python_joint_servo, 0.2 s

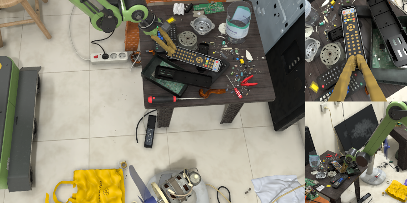R joints 81 58 151 -10 61 36, 128 -868 476, -9 -50 -86, -92 38 -12, 0. Torso joints 9. Camera -570 -733 1544, 41 -4 -91, -7 -100 1
arm.servo_j([1.422, 1.016, 2.635, -0.178, 1.065, 0.629])
arm.gripper.move(0.000)
torso.move(0.009)

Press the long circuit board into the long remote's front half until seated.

arm.servo_j([1.423, 0.977, 2.608, -0.171, 1.070, 0.626])
arm.gripper.move(0.040)
